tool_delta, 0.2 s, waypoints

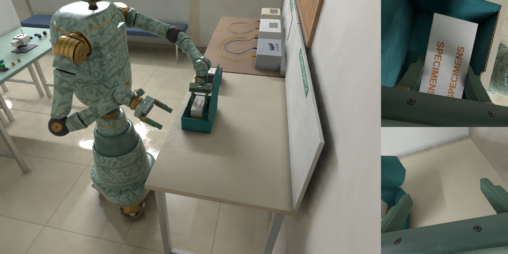R -125 720 947, 88 40 -27, -30 0 -95, 110. L 30 832 1198, -10 91 -40, -97 0 23, 57. Base. Camera 919, -1 63 78, 100 2 0

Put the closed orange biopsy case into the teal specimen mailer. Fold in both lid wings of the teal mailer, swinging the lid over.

R500500500 L488500526501500500490 B500500500
